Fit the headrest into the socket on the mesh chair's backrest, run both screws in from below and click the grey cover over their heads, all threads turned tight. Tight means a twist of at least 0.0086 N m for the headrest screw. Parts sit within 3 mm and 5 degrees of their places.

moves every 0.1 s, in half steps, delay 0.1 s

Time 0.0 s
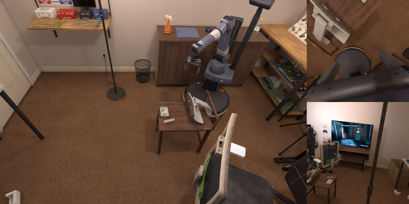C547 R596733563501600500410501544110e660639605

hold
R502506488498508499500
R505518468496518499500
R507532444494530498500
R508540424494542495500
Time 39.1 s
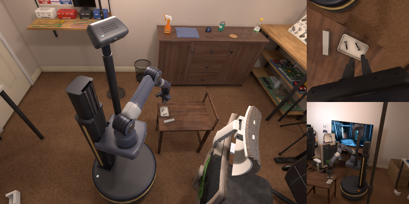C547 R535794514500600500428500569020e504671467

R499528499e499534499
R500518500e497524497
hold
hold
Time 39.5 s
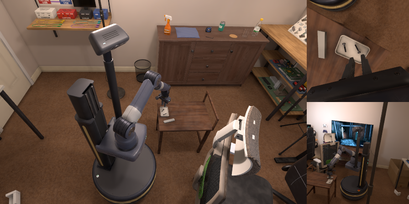C547 R535800514500600500428500569020e504678466

hold
hold
hold
R500500497500502500500
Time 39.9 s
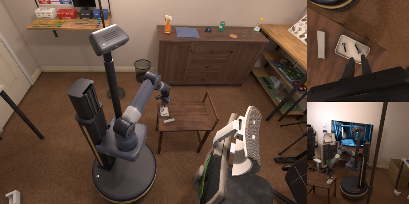C547 R535800514500600500428500569020e504678466

R502500496500518500500
R502500493500538500500
R502500493500554500500
R503500492501568501500
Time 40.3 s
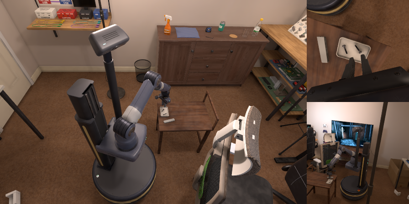C547 R535800513500600500443500582020e504678466

R504500489501574501500
R504498489500578500500
R505498490500580500500
R505500490500580500500
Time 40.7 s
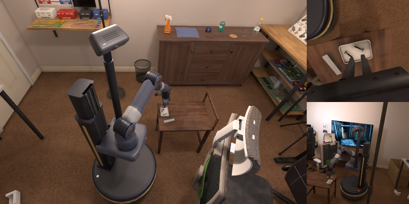C547 R536800511500600500497500600020e505677465

R504500489500580500500
R504500489500580500500
R504498489501580501500
R503498492501580501500
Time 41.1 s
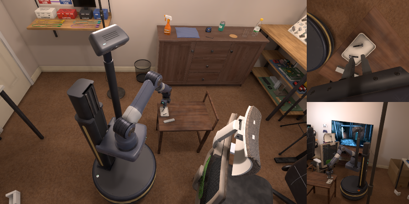C547 R537801509500600500555500584020e505677464

R503498492500580500500
R504500489500578500500
R504498489500580500500
R504498489500580500500
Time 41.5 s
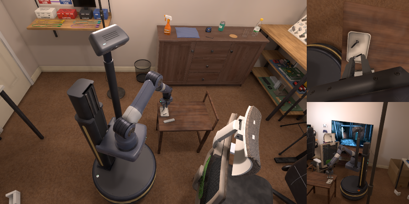C547 R538801507500600500593500538020e506676463

R504500489500580500500
R504500489500580500500
R502498490501578501500
R502498490501578501500
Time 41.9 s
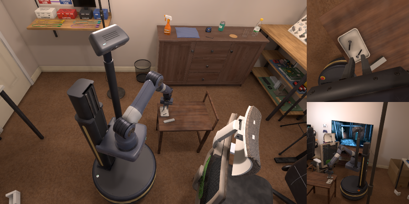C547 R539801505500600500597500477020e507676462

R502498490500576500500
R502500490500574500500
R503500492500562500500
R502500493500544500500
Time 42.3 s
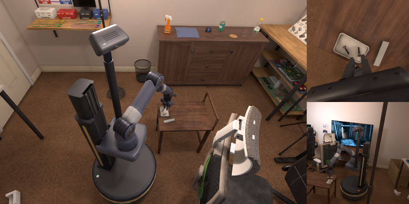C547 R539801503500600500570500429020e508675461

R500498494500526500500
R500498497
hold
hold
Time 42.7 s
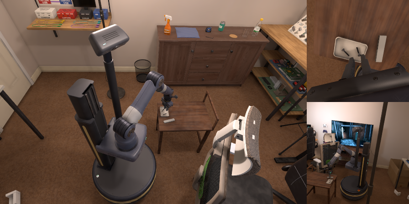C547 R540801502500600500557500418020e508675461

R496518498500498500493
R495540497
R496554496501500499500
R497556497
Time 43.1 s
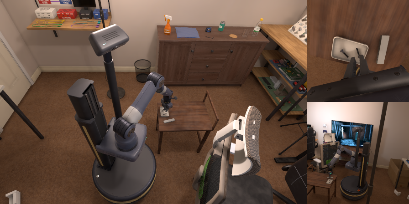C547 R539806502500600500558500419013e509678463

R496548498
R496538498
R499526499
R500518500
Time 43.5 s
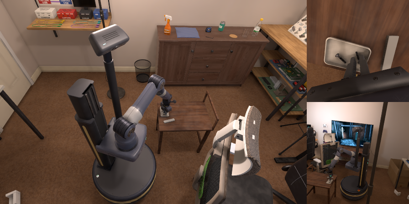C547 R538817502500600500558500418013e511685466

R500508500
hold
hold
R500498497500500500487
hold
